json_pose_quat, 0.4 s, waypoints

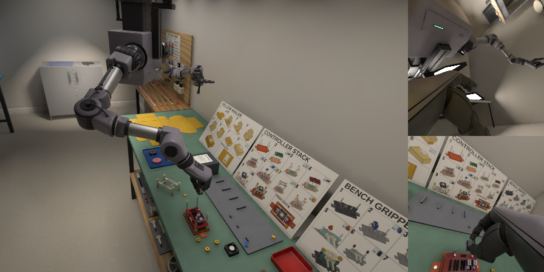R 457 -542 139, 4 1 -100, 98 17 4, 0, tips 13 36 124, 21 56 125, 5 43 64, -12 42 56, -27 39 52. L 358 106 416, 74 -64 18, 66 65 -39, 96, tips 15 12 123, 26 -105 124, 5 -106 125, -16 -106 122, -40 -102 103. Base. Camera 535 -1269 727, -10 89 -44, 99 15 7
{"right": {"position": [0.457, -0.542, 0.139], "rotation": [0.010, 0.643, 0.766, 0.017], "gripper": 0.000, "thumb": [0.013, 0.036, 0.124], "index": [0.021, 0.056, 0.125], "middle": [0.005, 0.043, 0.064], "ring": [-0.012, 0.042, 0.056], "little": [-0.027, 0.039, 0.052]}, "left": {"position": [0.358, 0.106, 0.416], "rotation": [0.651, 0.098, 0.632, -0.409], "gripper": 0.096, "thumb": [0.015, 0.012, 0.123], "index": [0.026, -0.105, 0.124], "middle": [0.005, -0.106, 0.125], "ring": [-0.016, -0.106, 0.122], "little": [-0.040, -0.102, 0.103]}, "base": [0.000, 0.000, 0.000]}

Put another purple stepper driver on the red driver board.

{"right": {"position": [0.448, -0.570, 0.089], "rotation": [0.007, 0.607, 0.795, 0.021], "thumb": [0.020, 0.055, 0.117], "index": [0.019, 0.037, 0.117], "middle": [0.005, 0.044, 0.063], "little": [-0.027, 0.040, 0.051]}, "left": {"position": [0.358, 0.107, 0.416], "rotation": [0.652, 0.097, 0.632, -0.408]}}
